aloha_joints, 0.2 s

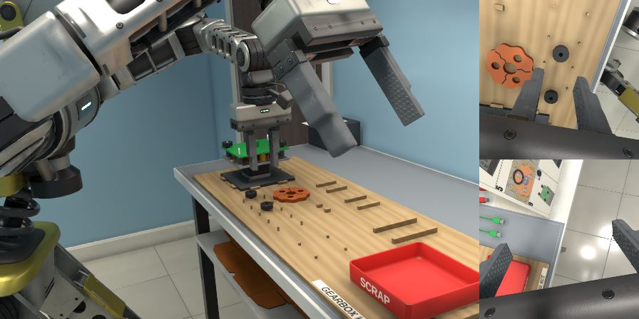R joints 126 70 -96 88 -110 102 -123, 470 -514 288, 37 -41 -83, -74 -67 0, 110. L joints 112 15 -107 91 112 -80 -4, 433 17 110, 0 1 -100, -97 -26 0, 34. Torso joints 303. Base. Camera 328 -906 378, 6 96 -27, 99 -8 -8
[1.962, 0.255, -1.863, 1.585, 1.949, -1.398, -0.071, 0.30, 2.193, 1.225, -1.677, 1.533, -1.918, 1.776, -2.151, 1.00, 0.303, 0.000, 0.000, 0.000]

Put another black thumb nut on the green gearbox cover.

[1.924, 0.249, -1.898, 1.607, 1.912, -1.334, -0.026, 0.30, 2.195, 1.225, -1.676, 1.531, -1.918, 1.777, -2.153, 1.00, 0.302, 0.000, 0.000, 0.000]
